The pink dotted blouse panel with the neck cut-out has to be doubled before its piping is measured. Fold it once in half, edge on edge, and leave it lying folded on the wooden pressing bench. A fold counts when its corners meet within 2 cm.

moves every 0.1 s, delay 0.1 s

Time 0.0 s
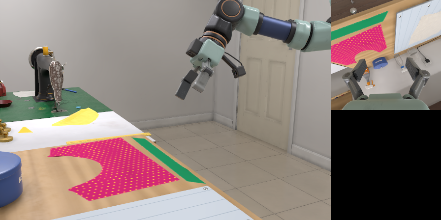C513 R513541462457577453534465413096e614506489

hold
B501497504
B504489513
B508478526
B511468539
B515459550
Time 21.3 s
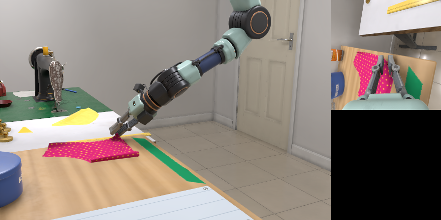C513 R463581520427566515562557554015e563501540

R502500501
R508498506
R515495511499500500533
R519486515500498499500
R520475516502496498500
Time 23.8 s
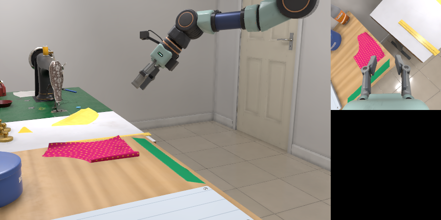C513 R480546531435576496524525594048e585486500

hold
hold
hold
hold
hold
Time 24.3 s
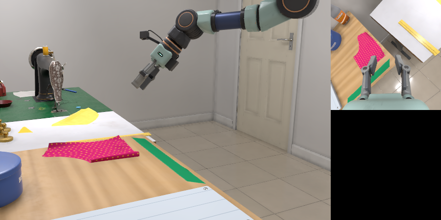C513 R480546531435576496524525594048e585486500

done
